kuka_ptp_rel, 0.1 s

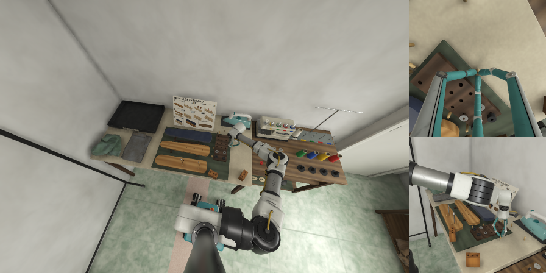R joints 74 22 -103 73 81 -68 -148, 647 -110 835, 0 0 -100, -92 -38 0, 7, tips 0 -11 198, 8 5 197, -8 5 197. Torso joints 484. Base. Camera 43 9 1992, 48 12 -87, 23 -97 0

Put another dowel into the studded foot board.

PTP_REL {A1 -0.12, A2 -0.14, A3 0.02, A4 -0.32, A5 -0.01, A6 0.07, A7 -0.16}
GRIP(18.4)
